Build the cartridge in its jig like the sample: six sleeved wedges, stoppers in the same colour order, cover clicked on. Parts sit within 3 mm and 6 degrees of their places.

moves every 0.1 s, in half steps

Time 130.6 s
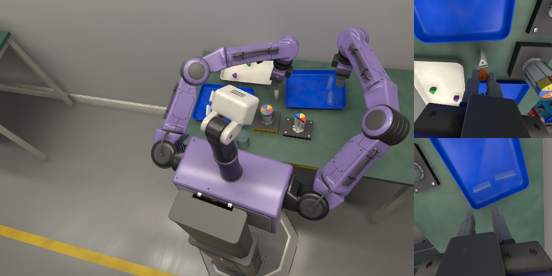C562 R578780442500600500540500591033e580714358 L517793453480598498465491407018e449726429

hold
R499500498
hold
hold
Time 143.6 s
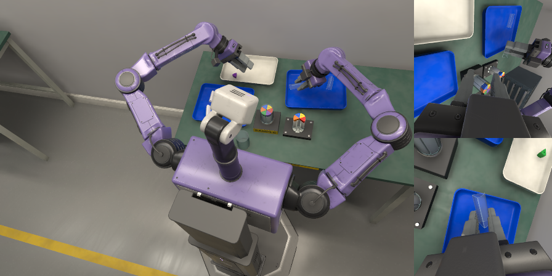C562 R539793450455588518483471594021e590731362 L493773463565571472565429473034e388736432

R402468508469580557500 L521496491
R405468508466574557500 L545492480501498502500
R418470505469562552500 L575492470
R437478503475548542500 L592496462
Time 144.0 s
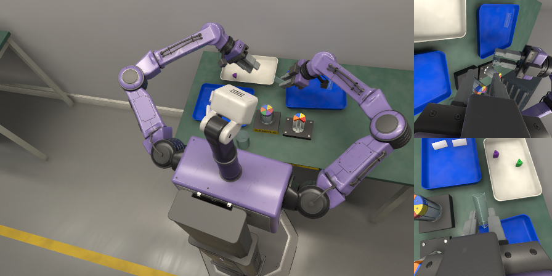C562 R524787452439575525530492595021e589729362 L501772460565571473566430473034e391734433

R461486502484528528500 L590512463e559490520
L577530468
L556540477
L541538484
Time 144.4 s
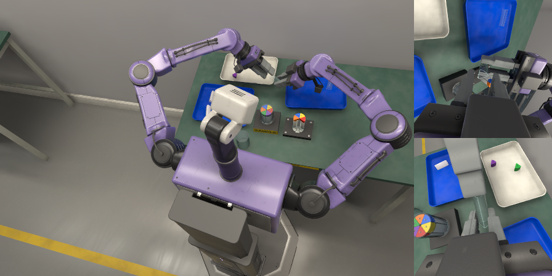C562 R520786452434570527538500592021e589729362 L514776455565571473566430473034e401733436

R500500500500500500500 L524524489
hold
hold
hold
hold
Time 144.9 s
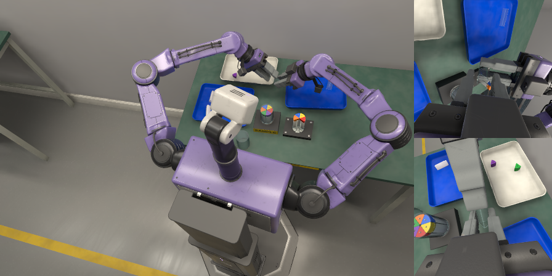C562 R520786452435570527538500592021e589729362 L516779453565571473566430473034e403733437

L500500500500500500481
hold
hold
hold
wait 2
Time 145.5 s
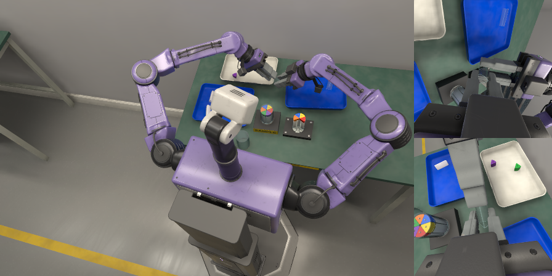C562 R520786452435571527538500592021e589729362 L516779453565571473566430473018e403733437

R499500498500500500513
hold
hold
hold
R508492497 L500504500508508501500
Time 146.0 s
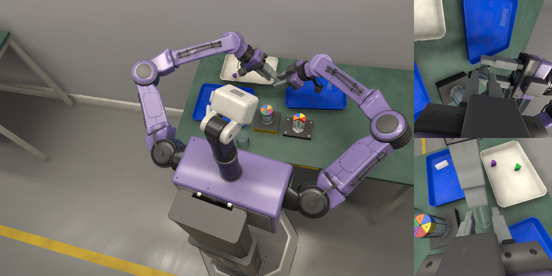C562 R520786452435571527538500592034e589729362 L516779454565571473566430473018e403733437

R521478491 L502512499524522504500
R536464485490510503500e514492472 L503520498543542513500
R548458480475528510500 L505530494560562519500
R551462478458546517500 L506536495570580524500
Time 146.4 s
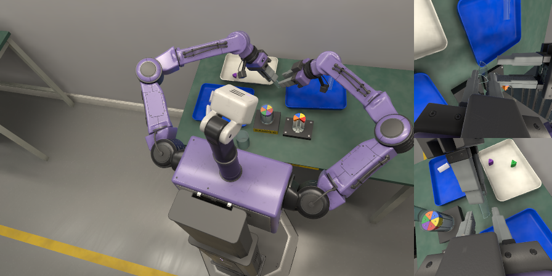C562 R526781449435571527546509588034e591728358 L517782453553582478559446440018e408731437

R548472480444560523500 L506538495572590528500e571486503
R544478481437568526500 L505538496566596530500
R539482482432570527500 L502538496559600533500
R538484483432572527500 L502538496548600536500
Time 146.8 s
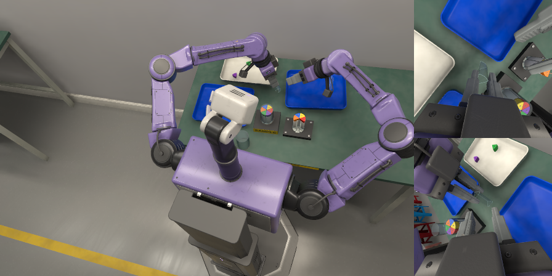C562 R534777446435571527571545554034e591723352 L517789452527596489518484403018e420729438

R539484482432572527500 L502536496542598538500e583504496
R539484482434572526500 L503542498533586535500
R538484483434570526500 L503552498523572530500
R535486486440562524500 L502558499513550523500
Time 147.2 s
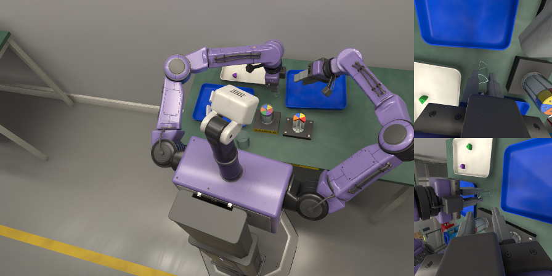C562 R540774443435571527574567500034e589717348 L518797452504600499471501404018e433731437

R527488489452552520500 L500552500507528512500
R519492492468536515500 L500538500
R509494495483520508500 L500520500
L499508498500500500500
